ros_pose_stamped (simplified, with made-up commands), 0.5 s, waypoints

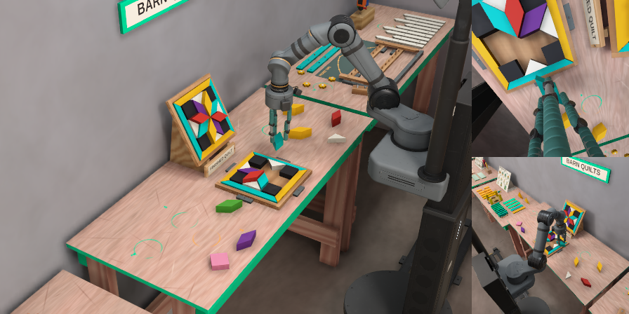R 533 104 111, 0 0 -100, 94 35 0, 44. Base. Camera -422 1917 1377, 44 -70 -55, -85 -53 0
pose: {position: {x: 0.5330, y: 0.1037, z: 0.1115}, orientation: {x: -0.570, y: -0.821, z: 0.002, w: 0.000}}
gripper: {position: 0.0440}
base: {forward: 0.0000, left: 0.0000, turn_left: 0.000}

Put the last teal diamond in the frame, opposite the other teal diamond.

pose: {position: {x: 0.5302, y: 0.1912, z: 0.0980}, orientation: {x: -0.550, y: -0.835, z: -0.004, w: 0.000}}
gripper: {position: 0.0385}
